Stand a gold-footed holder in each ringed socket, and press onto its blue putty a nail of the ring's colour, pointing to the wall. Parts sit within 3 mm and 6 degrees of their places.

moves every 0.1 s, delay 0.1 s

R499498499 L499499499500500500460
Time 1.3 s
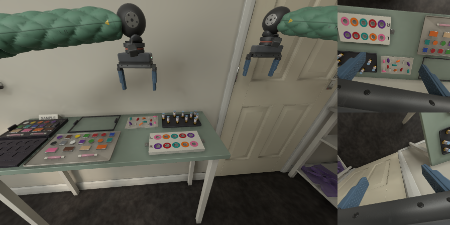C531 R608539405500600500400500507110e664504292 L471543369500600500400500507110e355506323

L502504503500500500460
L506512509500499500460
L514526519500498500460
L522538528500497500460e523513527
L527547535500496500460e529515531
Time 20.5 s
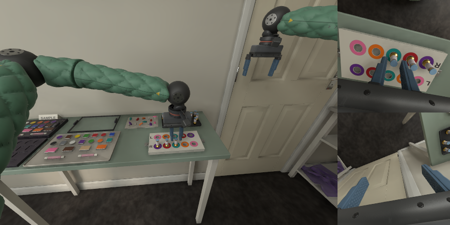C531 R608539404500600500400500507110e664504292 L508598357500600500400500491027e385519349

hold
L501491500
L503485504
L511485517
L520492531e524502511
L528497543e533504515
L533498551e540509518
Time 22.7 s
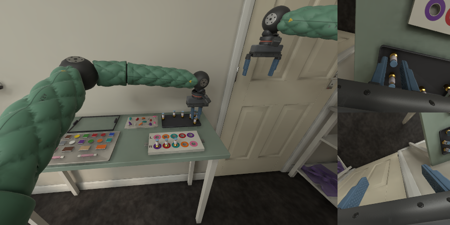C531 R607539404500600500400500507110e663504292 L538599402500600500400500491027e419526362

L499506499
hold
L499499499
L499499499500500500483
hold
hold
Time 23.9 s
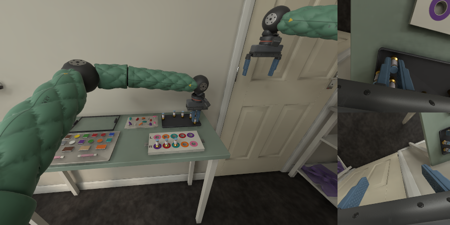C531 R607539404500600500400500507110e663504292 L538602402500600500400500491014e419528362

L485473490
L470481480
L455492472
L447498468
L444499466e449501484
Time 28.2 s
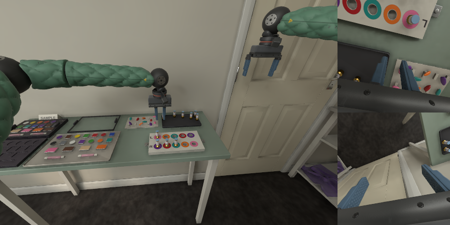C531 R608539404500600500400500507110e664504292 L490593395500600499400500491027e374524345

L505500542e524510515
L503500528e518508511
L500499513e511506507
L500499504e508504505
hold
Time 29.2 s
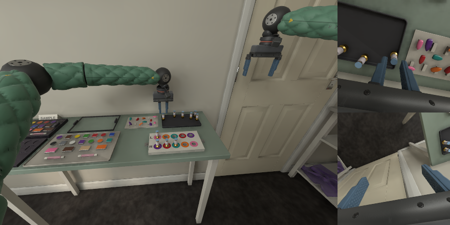C531 R608539404500600500400500507110e664504292 L492597415500600500400500491027e383528351

L499512499
L499506499
hold
hold
L499499499500500499483
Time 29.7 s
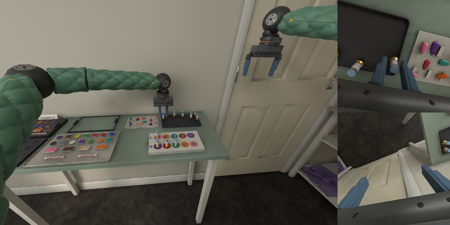C531 R608539404500600500400500507110e664504292 L492603415500600500400500491027e383531352

hold
hold
hold
hold
hold
L499488499500500500495
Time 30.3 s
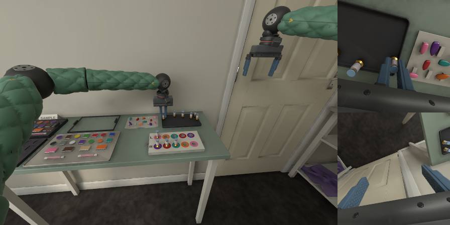C531 R608539404500600500400500507110e664504292 L492604415500600500400500491014e383531352

L500477498
L503471492e506489500
L507474483e506487499
L514483466
L521493452
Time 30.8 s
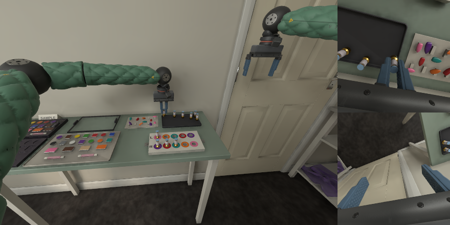C531 R608539404500600500400500507110e664504292 L494594411500600500400500491014e383526350

L526498442
L527498440e512494504
L527498439e515491504
L528499438
L528503439
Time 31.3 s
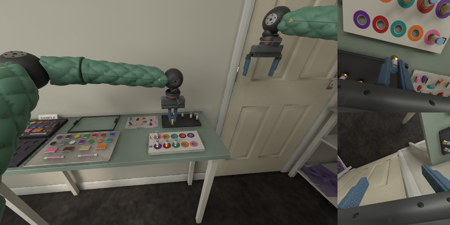C531 R608539404500600500400500507110e664504292 L507592384500600500400500491014e386520350

L526507443e523499509
L519511455e520500508
L512512469
L505508484
hold
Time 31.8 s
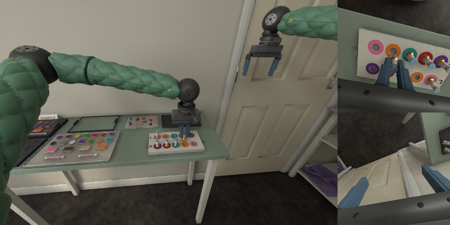C531 R608539404500600500400500507110e663504292 L518597359500600500400500491014e394518353

hold
hold
L500503500
L500506500
L500507500
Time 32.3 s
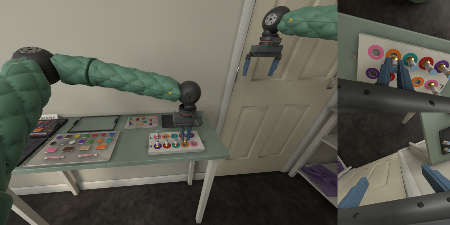C531 R608538404500600500400500507110e664504292 L519598357500600500400500491014e395519353

L499506499
L499506499
L499505499
hold
L499500499
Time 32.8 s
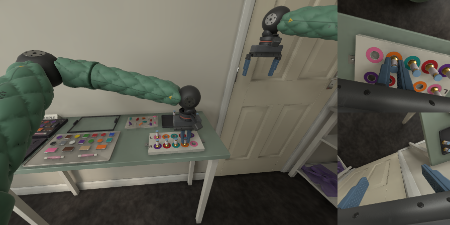C531 R608538404500600500400500507110e663504292 L519602358500600500400500491014e395521354

L499499499
hold
L499499499500500500513
hold
hold
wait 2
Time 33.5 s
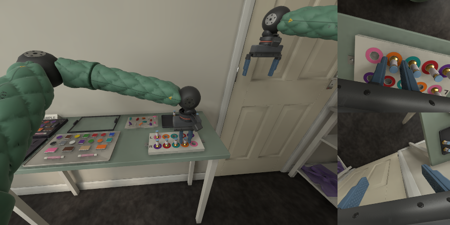C531 R608539404500600500400500507110e663504292 L519603357500600500400500491027e395521354

hold
hold
hold
L499489499
L500479501
L502475506
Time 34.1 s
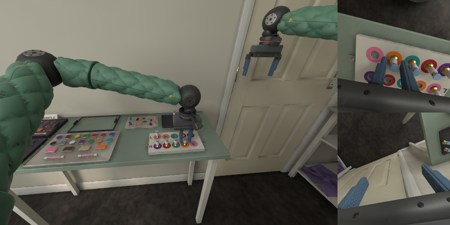C531 R608539404500600500400500507110e663504292 L519600357500600500400500491027e395520354

L506478515e509494501
L514486531e518500506
L520494546e526507511
L524499556e532512514
L525499559e535513514
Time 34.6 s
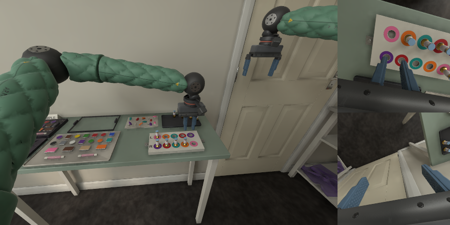C531 R608539404500600500400500507110e663504292 L525593373500600499400500491027e400518355

L526499559e538515514
L525500558e540515513
L525500556
L524501554
L518500542
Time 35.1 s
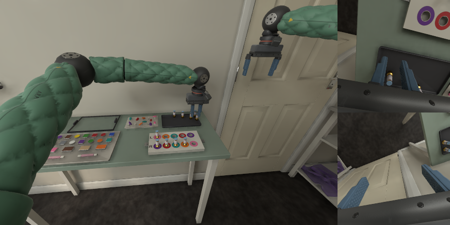C531 R607538404500600500400500507110e663504292 L540593405500600499400500491027e422524361

L511500528
L505499513
hold
hold
hold
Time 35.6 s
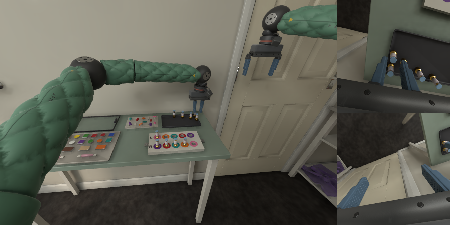C531 R607538404500600500400500507110e663504292 L543594413500600500400500491027e427526363

L499499500
hold
hold
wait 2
L500507500
L500515500
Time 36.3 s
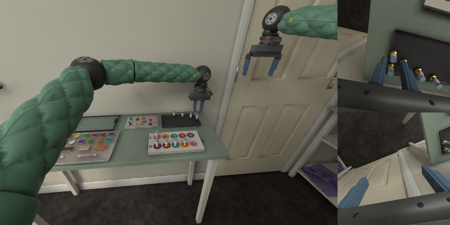C531 R607538404500600500400500507110e663504292 L543594413500600500400500491027e427527363

L500519499
L499517499e506511503
L499512499e508509503
L499505499
L499501498
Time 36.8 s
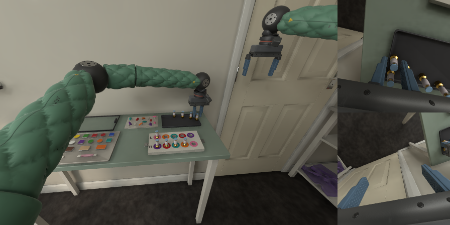C531 R607539404500600500400500507110e663504292 L543603413500600500400500491027e428530363

hold
hold
L499499499500500500483
hold
hold
hold
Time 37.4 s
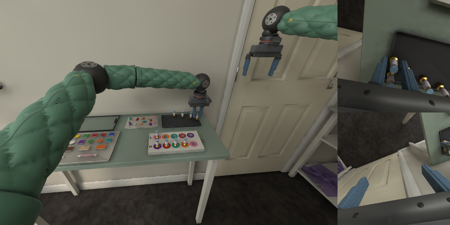C531 R607539404500600500400500507110e663504292 L543604413500600500400500491021e427530364

hold
hold
L499498499501500500495
L499496499
L499489499
L499481499
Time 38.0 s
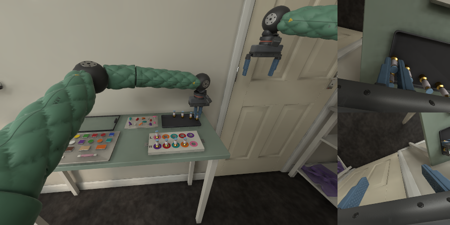C531 R607539404500600500400500507110e663504292 L543603413500600500400500491014e427530363

L498473494
L496473486
L491481470
L487491455
L484498445e478494495
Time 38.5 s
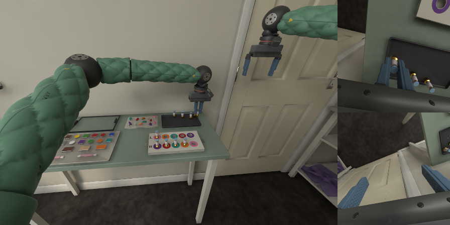C531 R607539404500600500400500507110e663504292 L541593405500600501400500491014e423524362

L484499440e479494495
L484498439e480495495
L484500439e481497495
L484504441e484499496
L484508443e486501497
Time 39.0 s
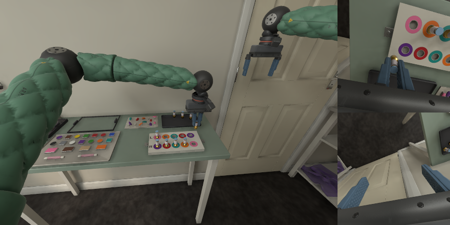C531 R607539404500600500400500507110e663504292 L533593372500600501400500491014e408518357

L488511457e492503499
L492512471
L496507485
hold
hold
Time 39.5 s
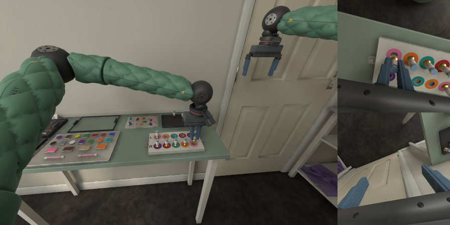C531 R608538404500600500400500507110e663504292 L529598359500600501400500491014e406518356

hold
L499502499
L500506499
L500508499
L499506499
L499505499
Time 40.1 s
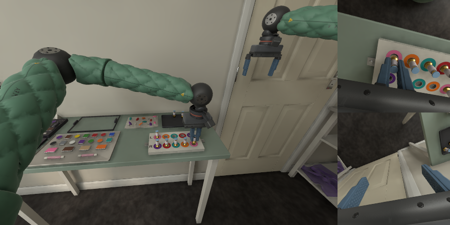C531 R607538404500600500400500507110e663504292 L529600359500600500400500491014e406519357

L499505499
L499503499
hold
hold
L499499499500500500513
hold
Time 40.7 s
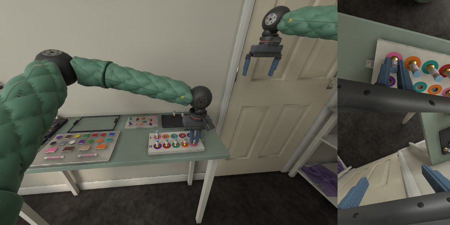C531 R607538404500600500400500507110e663504292 L529603358500600500400500491014e406520357

hold
hold
hold
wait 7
L499488498
L499479500
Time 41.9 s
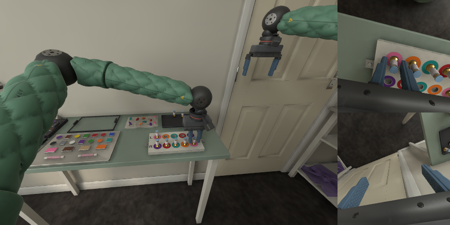C531 R607538404500600500400500507110e663504292 L529602358500600500400500491027e406520357

L498474507e499494498
L497478517e499495498
L495486535e499503501
L493495552e500512504
L492499561e503516506
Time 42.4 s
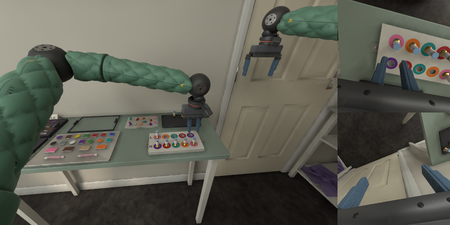C530 R607539404500600500400500507110e663504293 L528593369500600500400500491027e404517356

L492499563e505515506
L492498564e509514507
L491499563e512515508
L491501564e516516509
L492502561e519516509
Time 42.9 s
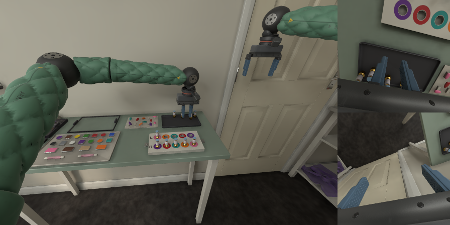C531 R608539404500600500400500507110e663504292 L524593402500600500400500491027e405523358

L494501546e518514508
L495500530e514511506
L497499515e511509505
L499498504e508505503
hold
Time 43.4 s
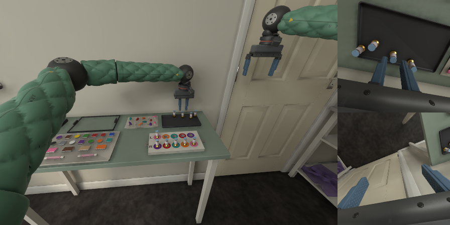C531 R607539404500600500400500507110e663504292 L522594420500600500400500491027e410526360

hold
L500507499
L500515500
L499520500
L499517499
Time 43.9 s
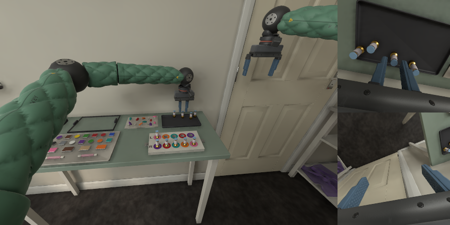C531 R607539404500600500400500507110e663504292 L522599420500600500400500491027e411529361

L499512498
L499506499
hold
hold
L499498499500500500483
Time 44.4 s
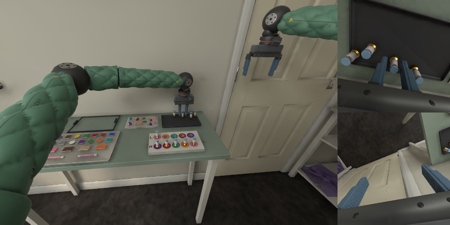C531 R607539404500600500400500507110e663504292 L522603420500600500400500491027e411531361

hold
hold
hold
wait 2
L499490499500500499495
L499480498
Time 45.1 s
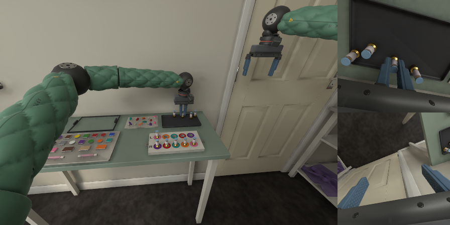C531 R607539404500600500400500507110e663504292 L522603420500600500400500491014e411531361

L497472495
L494472488
L486481474e486490494
L478491460
L472497450
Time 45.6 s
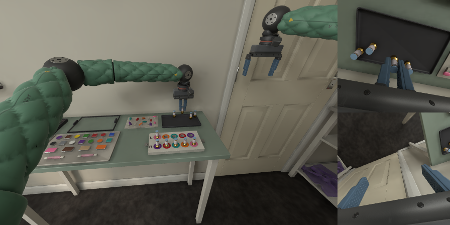C531 R607539404500600500400500507110e663504292 L520593415500600501400500491014e406525358

L470499445
L470499444e465498486
L471500445e469498486
L472504445e469501486
L473509448e470505487
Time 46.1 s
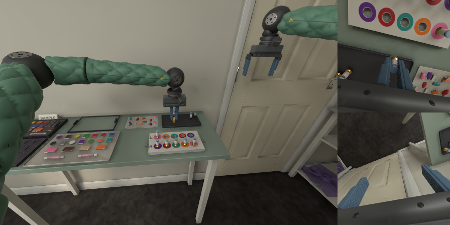C531 R608538404500600500400500507110e664504292 L506592389501600501400501491014e386521350

L478512459e479507491
L485511473
L493507487
hold
hold
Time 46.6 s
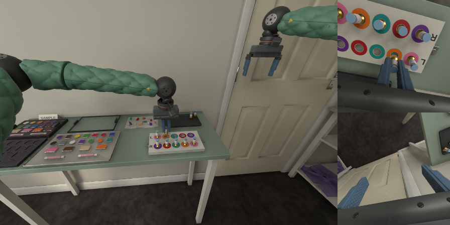C531 R608538404500600500400500507110e664504292 L497597371501600500400501491014e375522345

hold
L499503499
L499506499
L499508499
L499506499
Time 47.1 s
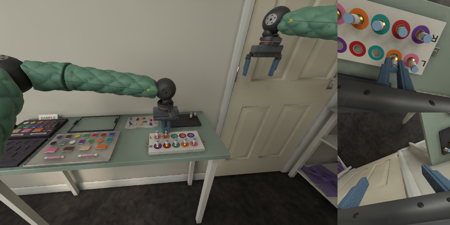C531 R608538404500600500400500507110e664504292 L497599371500600500400500491014e375524346

L499505499
L499504499
L499503499
hold
hold
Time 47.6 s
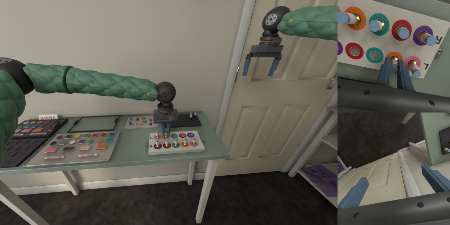C531 R608539404500600500400500507110e664504292 L497602371500600500400500491014e375525346

L499499499500500500513
hold
hold
hold
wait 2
L499489499
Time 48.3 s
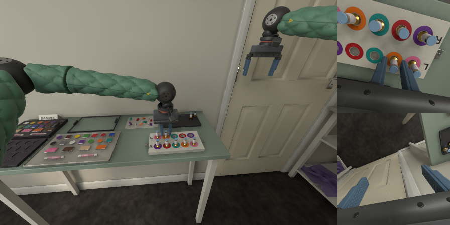C531 R608539404500600500400500507110e664504292 L497602371500600500400500491027e375525346

L500480500
L504476505e509492502
L511478512e516491506
L521486525e528498514
L531493538e539502520
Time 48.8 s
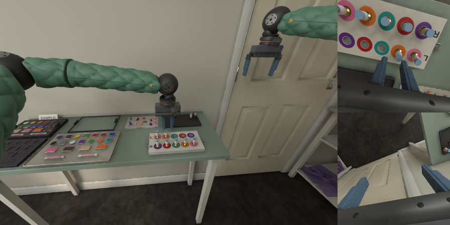C531 R608539404500600500400500507110e664504292 L500594375500600500400500491027e377521346

L537499545
L540499548
L539500547
L539499547e554510520
L538500546e555510518
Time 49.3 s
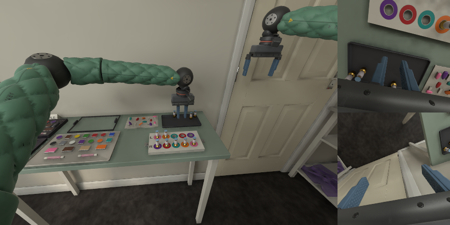C531 R608539404500600500400500507110e664504292 L520593399500600499400500491027e398523356

L537500544e554512516
L529501535e546513513
L518501523
L507499511
L502498503
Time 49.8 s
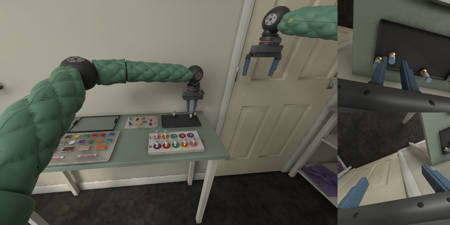C531 R607539404500600500400500507110e663504292 L535594416500600499400500491027e420526362

hold
hold
L499507500
L499515500
L499520499
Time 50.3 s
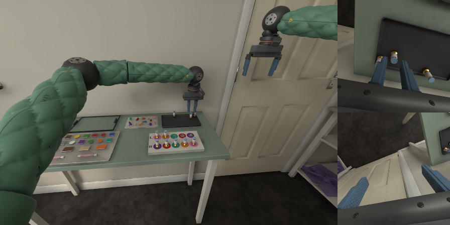C531 R607539404500600500400500507110e663504292 L535597417500600500400500491027e420528362

L499517499
L499512499
L499506499
hold
hold
